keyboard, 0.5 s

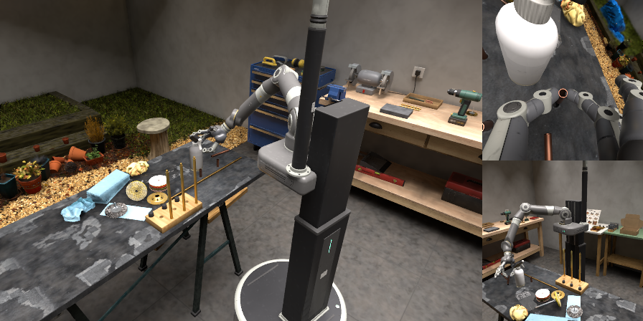R -202 945 1730, -74 66 -15, -49 -37 79, 9, tips 0 -18 175, 30 95 176, 0 15 177, -30 94 176. Base. Camera 1024, 1 51 86, 100 -3 0

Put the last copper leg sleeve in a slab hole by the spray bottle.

> d5 f11 w3 x9
